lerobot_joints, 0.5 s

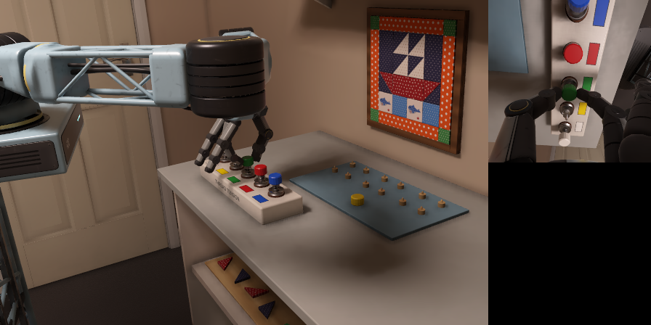R joints 41 90 87 124 -92 88 -114, 562 155 100, 0 0 -100, -96 -30 0, 24, tips 0 -25 175, 30 118 163, 0 22 177, -30 118 163. Torso joints 561. Base. Camera 351 -1066 541, 15 93 -35, 98 -19 -8
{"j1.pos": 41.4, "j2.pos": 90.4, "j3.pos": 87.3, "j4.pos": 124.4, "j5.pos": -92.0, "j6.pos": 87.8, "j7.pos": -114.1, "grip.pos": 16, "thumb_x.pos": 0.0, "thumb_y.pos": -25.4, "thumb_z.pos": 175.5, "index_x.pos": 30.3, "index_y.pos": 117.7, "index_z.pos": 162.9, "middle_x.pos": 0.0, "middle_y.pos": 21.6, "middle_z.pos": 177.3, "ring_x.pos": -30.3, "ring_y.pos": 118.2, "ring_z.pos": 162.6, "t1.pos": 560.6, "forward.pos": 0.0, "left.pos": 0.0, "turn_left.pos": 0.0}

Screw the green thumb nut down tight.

{"j1.pos": 41.5, "j2.pos": 91.4, "j3.pos": 87.8, "j4.pos": 124.6, "j5.pos": -92.6, "j6.pos": 88.9, "j7.pos": -68.7, "grip.pos": 6, "thumb_x.pos": 0.0, "thumb_y.pos": -16.0, "thumb_z.pos": 172.2, "index_x.pos": 30.3, "index_y.pos": 102.7, "index_z.pos": 173.0, "middle_x.pos": 0.0, "middle_y.pos": 7.9, "middle_z.pos": 172.7, "ring_x.pos": -30.3, "ring_y.pos": 105.2, "ring_z.pos": 171.4, "t1.pos": 562.6, "forward.pos": -0.1, "left.pos": 0.0, "turn_left.pos": 0.0}
